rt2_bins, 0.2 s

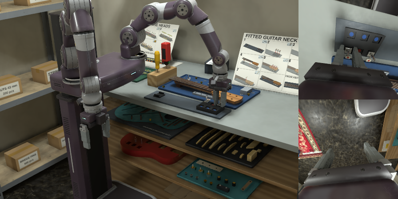R 301 -338 86, 0 0 -100, 0 100 0, 94. L 488 292 46, 0 2 -100, -100 4 0, 26. Base. Camera 1250 -1196 767, -58 72 -39, 79 61 -5

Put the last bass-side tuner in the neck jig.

0 128 128 128 128 128 128 0 128 128 145 128 128 128 184 128 128 128
